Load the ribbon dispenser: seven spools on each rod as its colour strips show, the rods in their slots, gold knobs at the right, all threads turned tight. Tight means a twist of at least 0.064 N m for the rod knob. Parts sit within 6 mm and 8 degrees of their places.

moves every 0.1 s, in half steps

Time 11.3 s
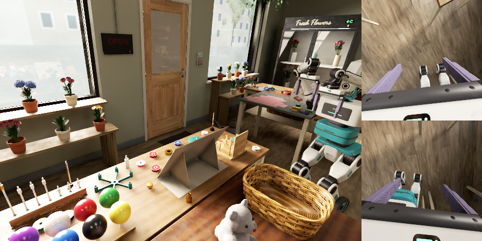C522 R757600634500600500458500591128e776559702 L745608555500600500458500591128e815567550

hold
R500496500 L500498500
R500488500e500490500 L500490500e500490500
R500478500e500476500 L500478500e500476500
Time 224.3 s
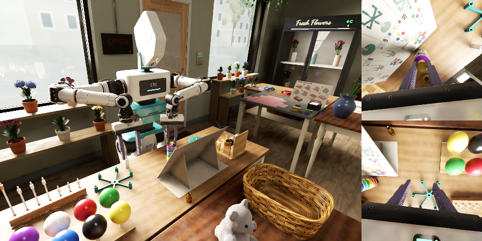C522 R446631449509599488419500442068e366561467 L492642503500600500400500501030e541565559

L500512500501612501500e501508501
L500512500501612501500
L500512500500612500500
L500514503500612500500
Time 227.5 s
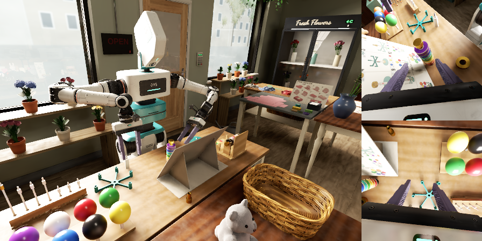C522 R446631449509599488419500442068e366561467 L507645510444567451454524585084e565591612

L469542510487446550500e482550589
L462546506487446550500e477548571
L462544504487448547500
L469534502489458539500
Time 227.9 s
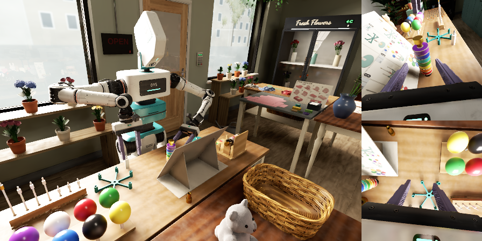C522 R446631449509599488419500442068e366561467 L499654512449541425419506558084e560602628

L477524501493472526500
L489514501496486513500
L497504500499496504500
hold
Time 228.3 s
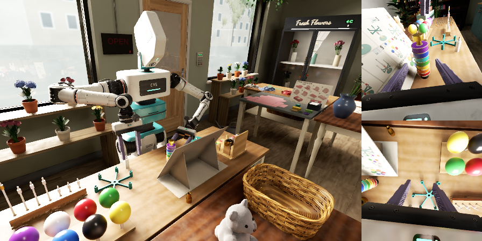C522 R446631449509599488419500442068e366561467 L497657512453535419413500550084e557608631

hold
L491506486e510492471
L481512470e522478436
L475516456e523472408
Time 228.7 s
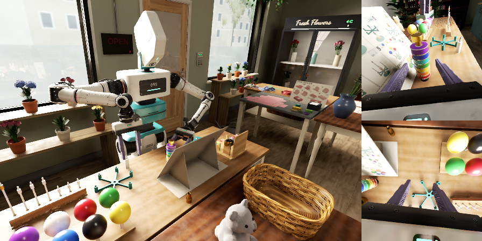C522 R446631449509599488419500442068e366561467 L494658507453534419414500550084e559606625

L475520453e513480410
L481518461e503492430
L486514474500500500463e499498456
L492508485e499500475
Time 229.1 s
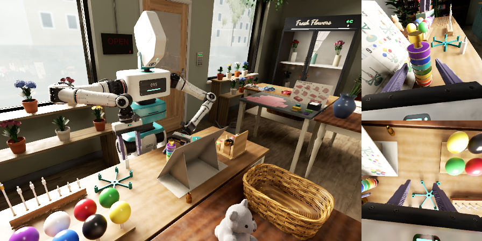C522 R446631449509599488419500442068e366561467 L490662500452534419414500551082e560604610

L497504492
hold
L500502500
hold
L500502500500500500492
hold
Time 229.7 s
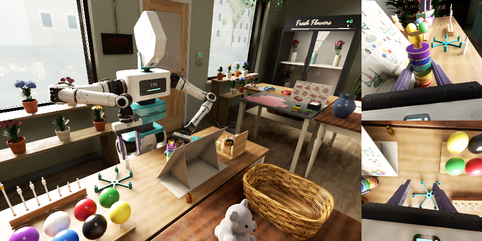C522 R446631449509599488419500442068e366561467 L490662499453534419414500550055e560604609

hold
L497474503501502499500
L494446510501506496500
L487438523502518491500
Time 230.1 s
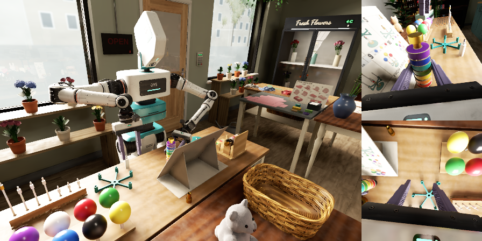C522 R446631449509599488419500442068e366561467 L489656500452535420414501552055e562596606

L481444542504530487500
L490450550506530481500
L504456549509526475500
L521464548510522471500
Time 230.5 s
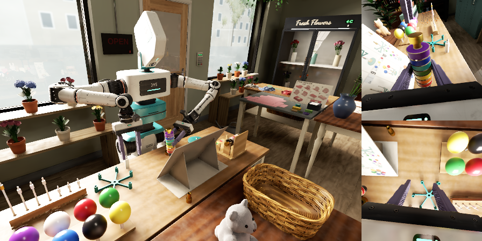C522 R446631449509599488419500442068e366561467 L488646510442546433428509568055e566577607

L534472549511518470500
L548482545514514469500
L561488543515510468500
L570494541515506465500
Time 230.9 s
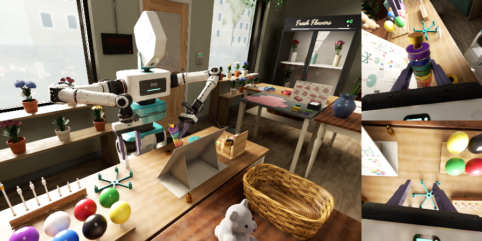C522 R446631449509599488419500442068e366561467 L498641520449565444439518577055e565554610

L577500539515502465500e474414511
L583506539516498464500e483448528
L589510539516496464500e492478539
L596512537515492465500e498498544
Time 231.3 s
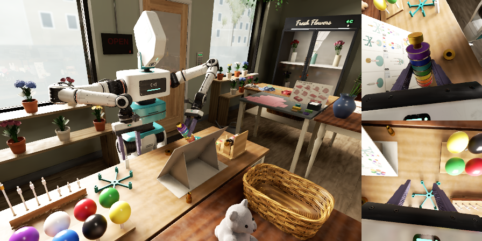C522 R446631449509599488419500442068e366561467 L515642529469582452444525579055e561542617

L596512537515490468500e504516547
L597514538515488468500e507530546
L599518540514488467500e508542542
L599518542514486467500e508548542
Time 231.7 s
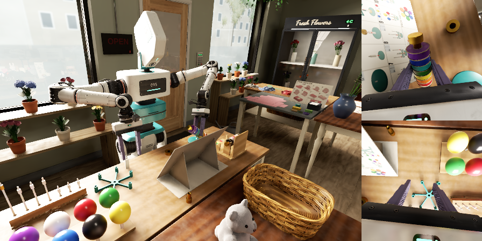C522 R446631449509599488419500442068e366561467 L536646538493592461445529578054e563548627

L599516542514484467500e508550536
L597516544512484468500e505550534
L596516545511482467500e503550530
L593516548511480467500e502552528
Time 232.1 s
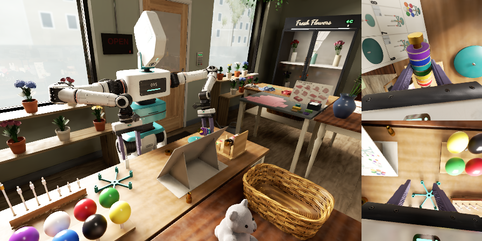C522 R446631449509599488419500442068e366561467 L557649548519593470443536574054e564558635

L589512550511480470500e498552523
L588510552511480470500e498542523
L584510553508478470500e497530516
L577518552508478470500e500520506
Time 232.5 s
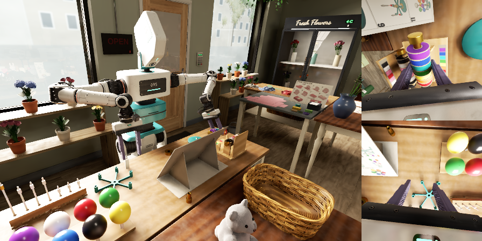C522 R446631449509599488419500442068e366562467 L576652559544588482441543568054e563567640

L565528547509482475500e503520497
L541538529506488484500e506524490
L516546512
L501530501
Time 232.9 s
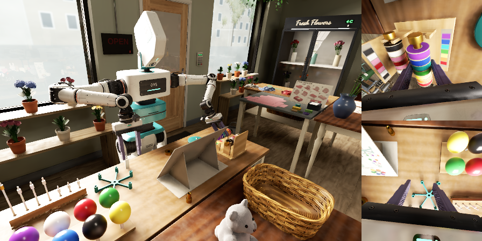C522 R446632449509599488419500442068e366561467 L585660566556582490441548565054e564572638

hold
hold
hold
L500500500
